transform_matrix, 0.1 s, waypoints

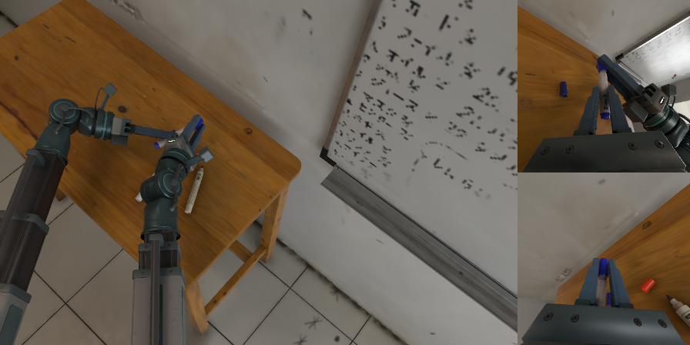R 700 -242 73, 88 -32 -34, -45 -36 -82, 17. L 669 -176 73, -3 -94 -34, -50 -28 82, 16. Camera 63 -290 1032, 46 -8 -89, -8 -100 5
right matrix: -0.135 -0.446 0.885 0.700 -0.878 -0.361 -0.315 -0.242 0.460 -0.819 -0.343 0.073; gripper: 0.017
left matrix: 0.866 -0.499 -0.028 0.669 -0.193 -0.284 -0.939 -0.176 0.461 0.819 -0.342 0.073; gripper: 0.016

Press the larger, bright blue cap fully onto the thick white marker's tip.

right matrix: -0.132 -0.450 0.883 0.699 -0.877 -0.363 -0.316 -0.243 0.463 -0.816 -0.346 0.071; gripper: 0.008
left matrix: 0.862 -0.507 -0.013 0.670 -0.184 -0.288 -0.940 -0.175 0.473 0.812 -0.342 0.072; gripper: 0.009
